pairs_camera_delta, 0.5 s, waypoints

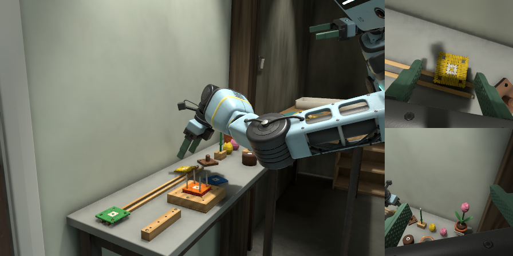R 466 -360 1147, -97 12 22, 14 -49 86, 110. L -18 79 1010, -43 83 37, 44 -16 88, 72. Camera 362, 1 -98 -21

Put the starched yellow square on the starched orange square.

R: position x=+0 y=+0 z=+0 rotation rx=+0.0 ry=-0.1 rz=+0.0 | L: position x=-3 y=+17 z=+18 rotation rx=-0.2 ry=-0.2 rz=-0.3
